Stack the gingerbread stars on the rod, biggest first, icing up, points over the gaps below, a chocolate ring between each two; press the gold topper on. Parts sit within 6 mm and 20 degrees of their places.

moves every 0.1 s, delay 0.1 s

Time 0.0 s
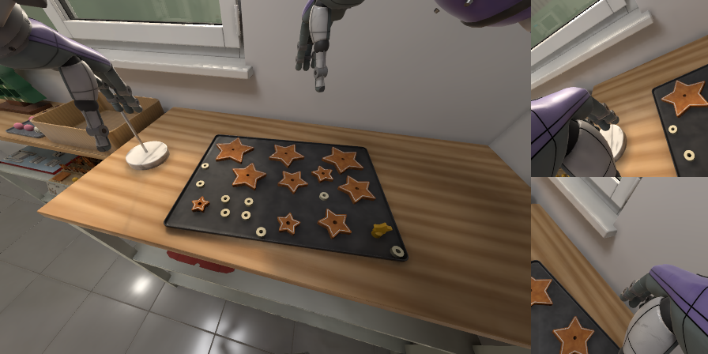C547 R524529346500600500488500599096t515488623i521606624m504606625r487607622e591513297 L442539320500600500512500401096t515512623i521394624m504394625r487393622e388523258

hold
R500497500 L500497500
R500490500e499495500 L500491499e503501505
R500482499501500500500e498489500 L500483499501500500500e505500508
R500476499e497484500 L500477500e506495509
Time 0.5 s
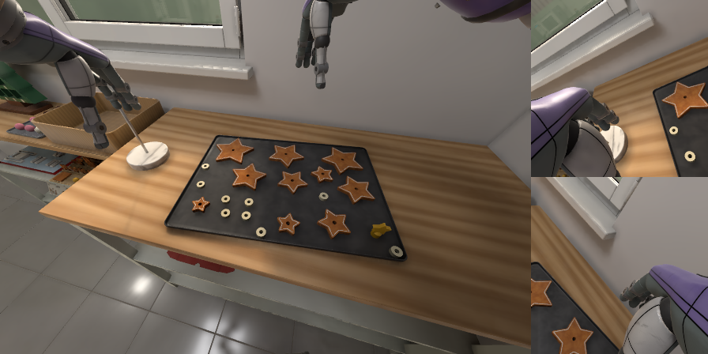C547 R524527346500600500487500599096t515488623i521606624m504606625r487607622e591514298 L442538320500600500512500401096t515512623i521394624m504394625r487393622e388525259

R500478499e497483499 L500478500e506491506
R500479499e498481498 L500479500e505487503
R500478500e499479497 L500478500e504484501
R500477500e499478496 L500477499e504483501
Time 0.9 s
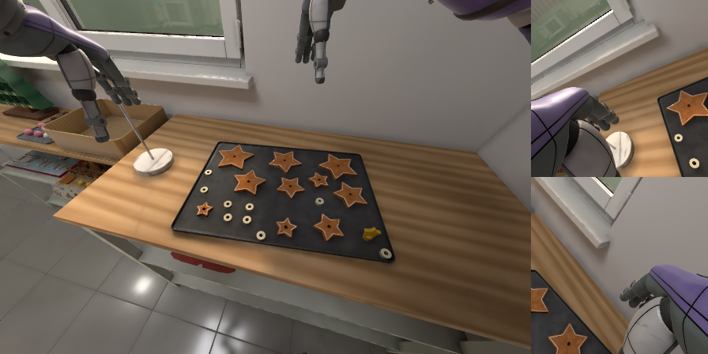C547 R524526348500600501487499599096t515488623i521606624m504606625r487607622e589515300 L442537323500600501512501401096t515512623i521394624m504394625r487393622e390530264

R500480500501500500500e500480496 L500480500e504485500
R500481500e500480496 L500481500e504486500
R500481500e499480495 L500481500501500500500e504486499
R500483500e499482496 L500483500e505487499
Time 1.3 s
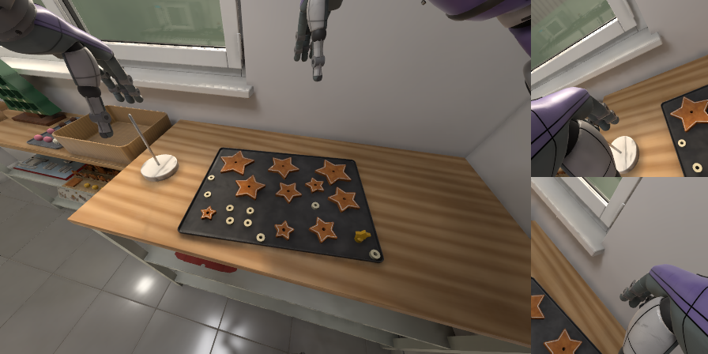C547 R523526351500600502487498599096t515488623i521606624m504606625r487607622e588515301 L442537326500600501512501401096t515512623i521394624m504394625r487393622e392533268

R500485500499500500500e499482495 L500484500500500500500e506488499
R500491501e500484494 L500490501499500500500e505490497
R500499502499500500500e500491496 L500499502499500500500e505497498
R500503502 Le503503500
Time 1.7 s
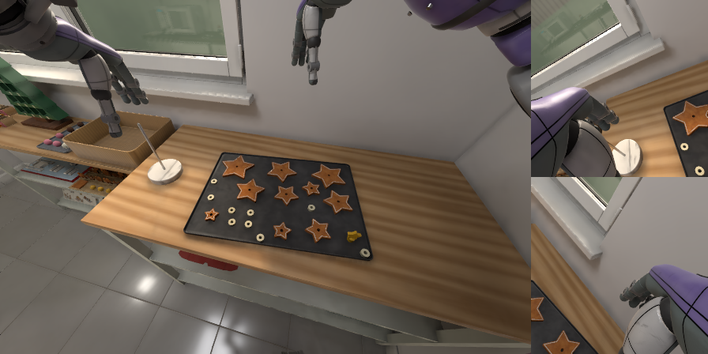C547 R523530356500600501487499599096t515488623i521606624m504606625r487607622e587516303 L441540330500600501512501401096t515512623i521394624m504394625r487393622e393537271

hold
R500499500 L500498500
hold
hold
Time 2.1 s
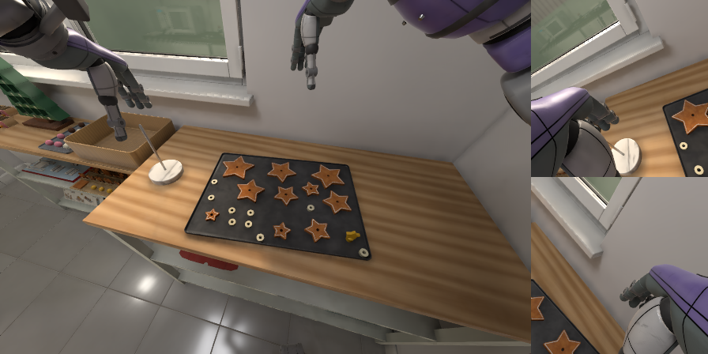C547 R523532356500600500487500599096t515488623i521606624m504606625r487607622e587517303 L441542331500600500512500401096t515512623i521394624m504394625r487393622e394539271

B500501499
B501503498
B501507496
B501510493
B502512491
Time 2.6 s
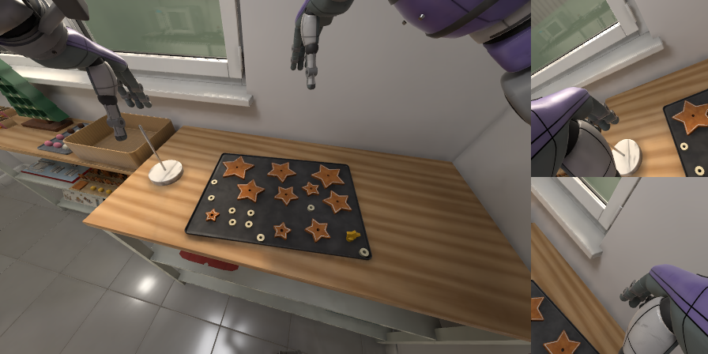C547 R523531356500600500487500599096t515488623i521606624m504606625r487607622e587517303 L441542331500600500512500401096t515512623i521394624m504394625r487393622e394538271

B503515489
B503518487
B503521486
B504524484
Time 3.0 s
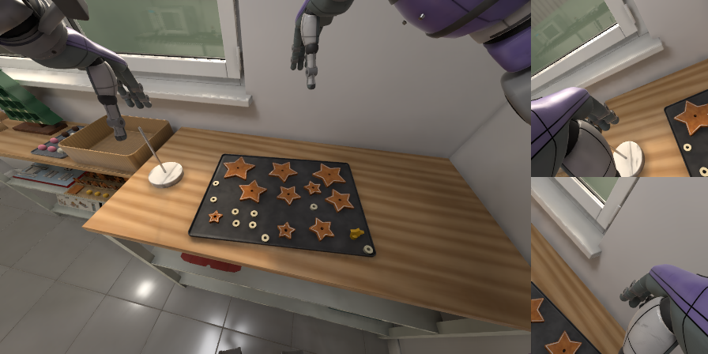C547 R523531356500600500487500599096t515488623i521606624m504606625r487607622e587517303 L441542331500600500512500401096t515512623i521394624m504394625r487393622e394538271

B504525482
B505527480
B505530479
B505531479
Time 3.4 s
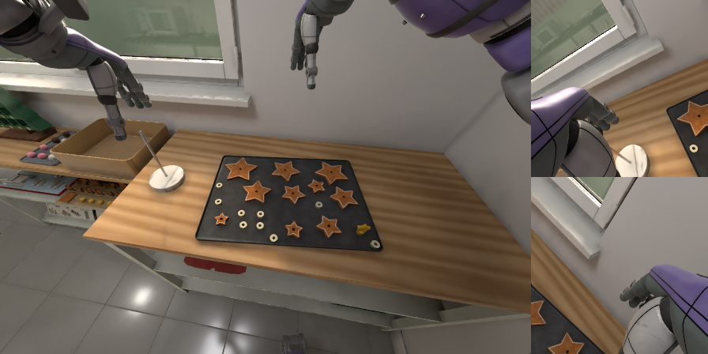C547 R523531356500600500487500599096t515488623i521606624m504606625r487607622e587517303 L441542331500600501512501401096t515512623i521394624m504394625r487393622e394538271

B506533477
B506534476
B506536475
B507537474
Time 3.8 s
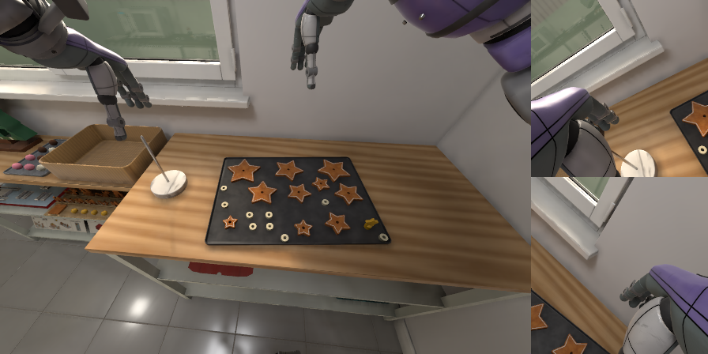C547 R523531356500600500487500599096t515488623i521606624m504606625r487607622e587517303 L441542331500600501512501401096t515512623i521394624m504394625r487393622e394538271

B507538473
B507538473
B507538473
B507539472
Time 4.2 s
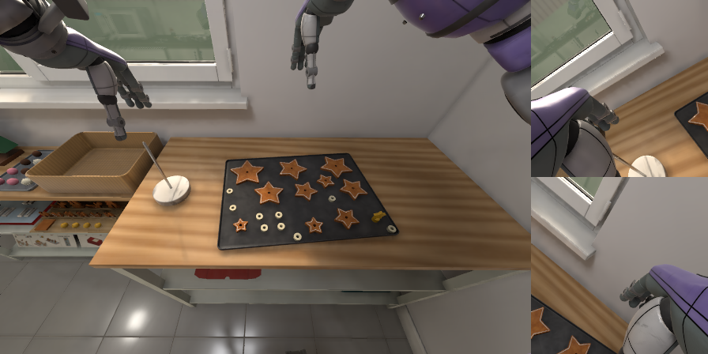C547 R523531356500600500487500599096t515488623i521606624m504606625r487607622e587517303 L441542331500600500512500401096t515512623i521394624m504394625r487393622e394538271

B507540472
B507539473
B507538473
B507537473
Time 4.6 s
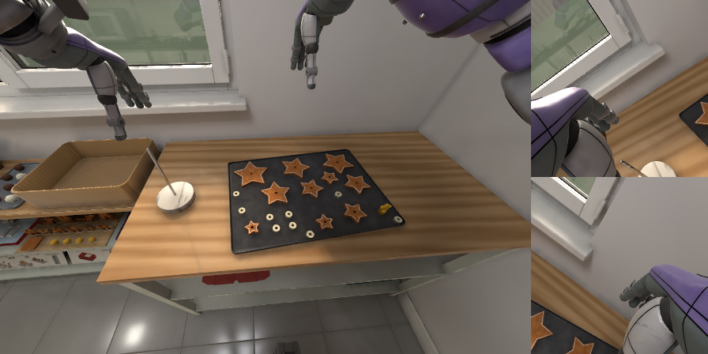C547 R523531356500600500487500599096t515488623i521606624m504606625r487607622e587517303 L441542331500600501512501401096t515512623i521394624m504394625r487393622e394538271

B506537474
B506536475
B506533476
B506533476
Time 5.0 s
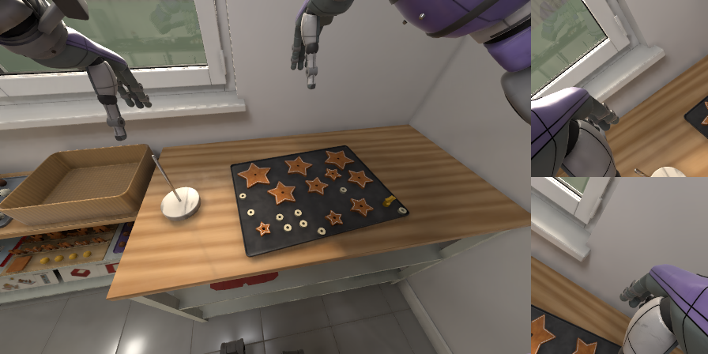C547 R523531356500600500487500599096t515488623i521606624m504606625r487607622e588517303 L441542331500600500512500401096t515512623i521394624m504394625r487393622e394538271

B505531479
B505529480
B505527481
B504525482
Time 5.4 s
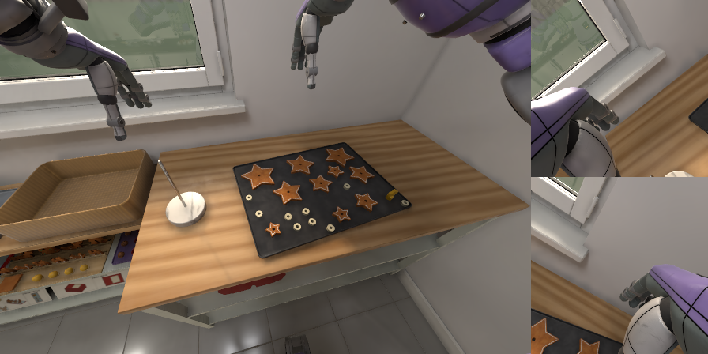C547 R523531356500600500487500599096t515488623i521606624m504606625r487607622e588517303 L441542331500600500512500401096t515512623i521394624m504394625r487393622e394538271

B504522484
B503520486
B503517488
B502514490
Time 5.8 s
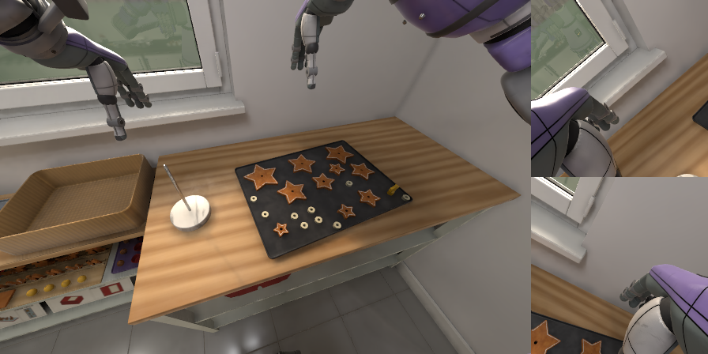C547 R523531356500600500487500599096t515488623i521606624m504606625r487607622e587517303 L441542331500600500512500401096t515512623i521394624m504394625r487393622e394538271

B502512492
B501509494
B501506496
B501503498
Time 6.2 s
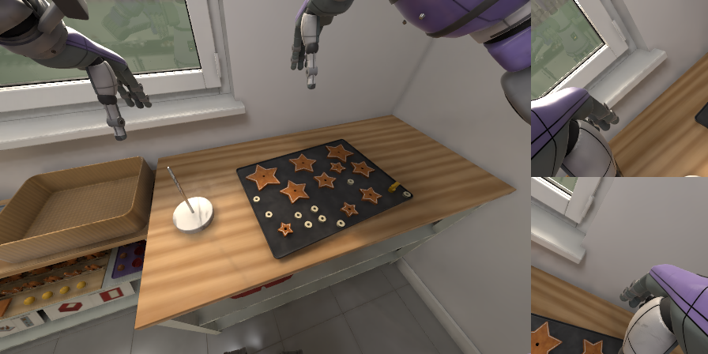C547 R523531356500600500487500599096t515488623i521606624m504606625r487607622e587517303 L441542331500600501512501401096t515512623i521394624m504394625r487393622e394538271

hold
hold
hold
hold
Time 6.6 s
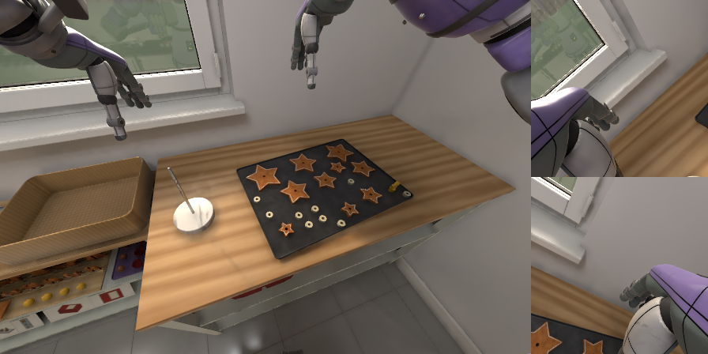C547 R523531356500600500487500599096t515488623i521606624m504606625r487607622e587517303 L441542331500600501512501401096t515512623i521394624m504394625r487393622e394538271

hold
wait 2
Rm500498500
Ri498500500m500481499r500489501
Ri496500500m500456485r500458494
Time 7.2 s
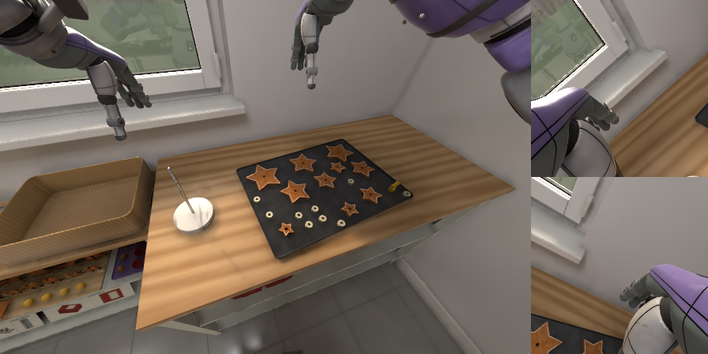C547 R523531356500600500487500599096t515488623i521606624m504605625r487607622e587517303 L441542331500600501512501401096t515512623i521394624m504394625r487393622e394538271

Ri495500500m502444462r502436467
Ri496500500m502457456r503447447
Rm502480467r502475456
Rr501495477
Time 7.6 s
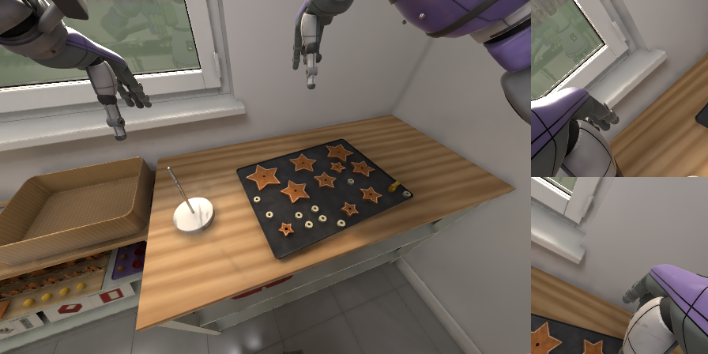C547 R523531356500600500487500599072t515488623i516605624m506546586r490540582e587517303 L441542331500600501512501401096t515512623i521394624m504394625r487393622e394538271

Rm500498493r500499493
Rm500500495r500500494
Rr500501496
R497501500499500503500
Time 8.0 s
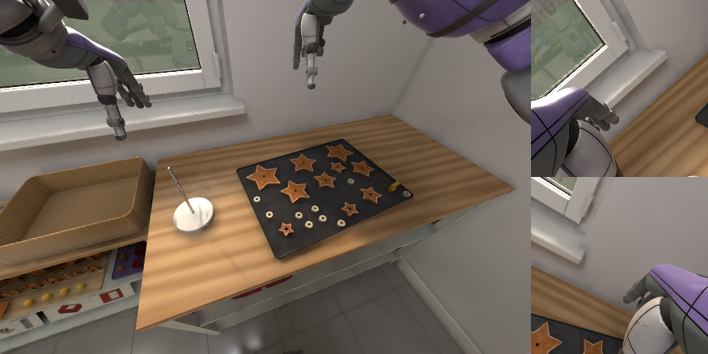C547 R523531356500600500487500599071t515488623i515605624m506543575r490539567e587517303 L441542331500600501512501401096t515512623i521394624m504394625r487393622e394538271

R494503499497500507500
R491505499496500512500
R486505498494500517500e508508497
R483505497492501521500e508509497
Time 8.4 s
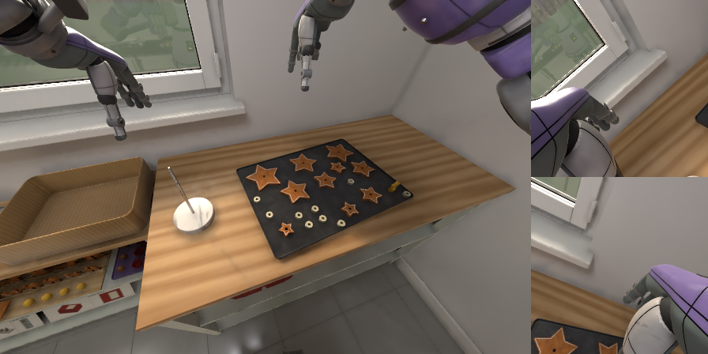C547 R519533356487599496487503599072t515488623i515605624m506544574r490540566e588519303 L441542331500600501512501401096t515512623i521394624m504394625r487393622e394538271

R479502495489502526500e507513498
R474500493485504531500e507515498
R468497489480507534500e506514498
R464493485475509535500e505511498
